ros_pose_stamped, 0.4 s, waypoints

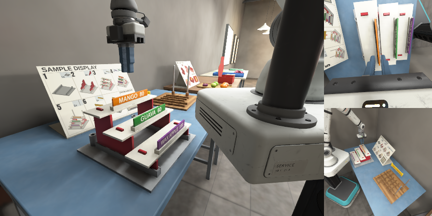R 205 423 1067, 0 0 -100, -60 -80 0, 14. Base. Camera -281 360 1100, 94 -9 -32, -9 -100 1
pose: {position: {x: 0.2049, y: 0.4230, z: 1.0668}, orientation: {x: -0.949, y: 0.316, z: 0.000, w: 0.001}}
gripper: {position: 0.0139}
base: {forward: 0.0000, left: 0.0000, turn_left: 0.000}

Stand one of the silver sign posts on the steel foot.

pose: {position: {x: 0.2058, y: 0.4220, z: 1.0673}, orientation: {x: -0.949, y: 0.316, z: 0.000, w: 0.001}}
base: {forward: 0.0008, left: -0.0003, turn_left: -0.097}
